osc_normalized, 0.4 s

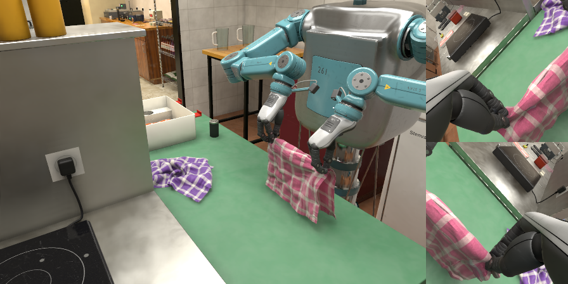R 398 27 171, -14 -2 -99, 99 9 -14, 0, tips 13 38 125, 17 49 125, 5 49 125. L 399 226 172, -14 1 -99, -99 9 14, 0, tips 15 -38 125, 21 -51 126, 5 -50 125. Base. Camera 999 710 601, -45 -78 -44, -86 51 -3

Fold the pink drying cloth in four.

[0.218, -0.001, -0.152, 0.000, 0.000, 0.000, 0.99, 0.000, 0.000, 0.000, 0.000, 0.000, 0.000, 0.000, 0.000, 0.000, 0.221, -0.003, -0.148, 0.000, 0.000, 0.000, 1.00, 0.000, 0.000, 0.000, 0.000, 0.000, 0.000, 0.000, 0.000, 0.000, 0.000, 0.000, 0.000]
